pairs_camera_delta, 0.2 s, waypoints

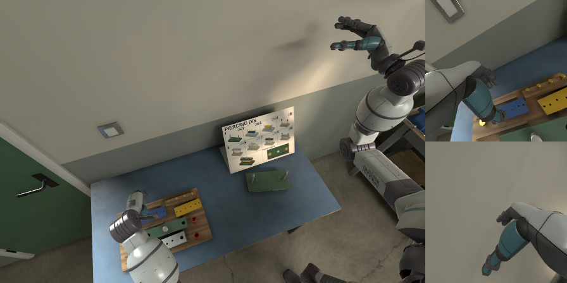R 425 -362 723, -91 -33 25, 41 -80 45, 119, tips 21 -14 152, 30 130 154, 6 130 155. L -313 309 1010, 9 49 87, 41 78 -48, 79, tips 22 -8 154, 34 -108 155, 9 -108 155. Base. Camera 1156, -3 -55 -83

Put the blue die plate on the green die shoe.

R: position x=+0 y=+0 z=+0 thumb thumb_x=+0 thumb_y=+0 thumb_z=+0 index index_x=+0 index_y=+0 index_z=+0 middle middle_x=+0 middle_y=+0 middle_z=+0 | L: position x=-3 y=+8 z=+26 rotation rx=-1.8 ry=-0.8 rz=+5.4 grip=+1 thumb thumb_x=+0 thumb_y=+0 thumb_z=+0 index index_x=+0 index_y=+0 index_z=+0 middle middle_x=+0 middle_y=+0 middle_z=+0 | base forward=+0 left=+0 turn_left=+0.0
